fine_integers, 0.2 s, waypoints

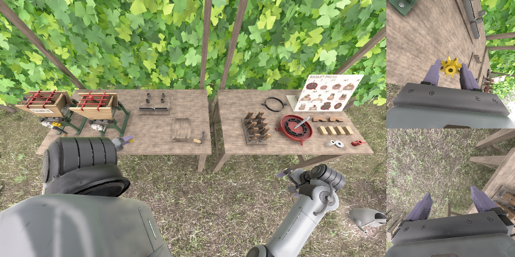R 627 -132 223, 0 0 -100, 0 100 0, 94. L 26 622 79, 73 32 -60, 66 -15 73, 46. Base. Head 57 60. Camera 196 56 905, 27 42 -87, 84 -54 0
62750,-13217,22341,3,31414,6,9400,2587,62201,7853,18104,17965,11938,4643,0,0,0,9994,10512

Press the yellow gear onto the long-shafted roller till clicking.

62750,-13180,22319,1,31415,1,9400,-1375,65177,9228,15531,18630,14738,3644,2,0,-1,9984,10511
